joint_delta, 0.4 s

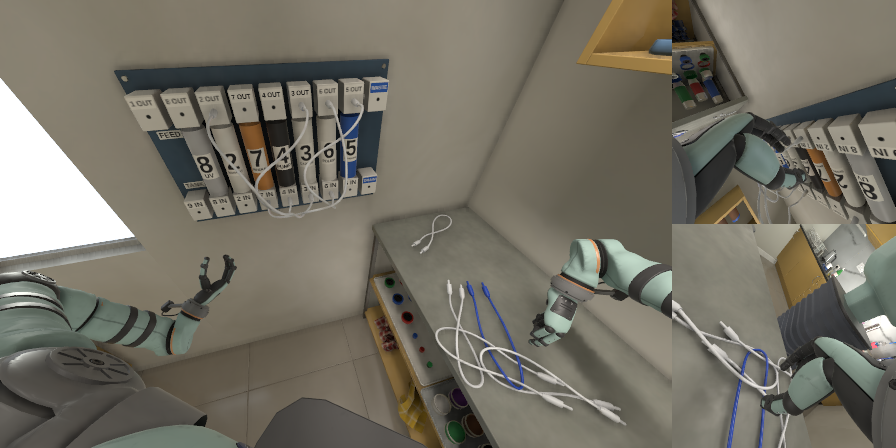R joints 68 57 -82 66 -100 113 -2, 450 -324 970, 9 6 -99, -94 33 -6, 27, tips 13 12 105, 13 67 105, 5 37 62. L joints 19 79 -89 93 -56 -109 45, 347 480 1019, 61 16 78, -76 41 51, 37, tips 13 -15 105, 18 -64 105, 3 -64 106. Torso joints 364. Base. Head 20 40. Camera 86 29 1503, 70 26 -66, 34 -94 -1

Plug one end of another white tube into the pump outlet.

R479509492475443570446501t500500500i500500500m500500500 L500498500497500501500501t500500500i500499500m500500500 T501 B500500500
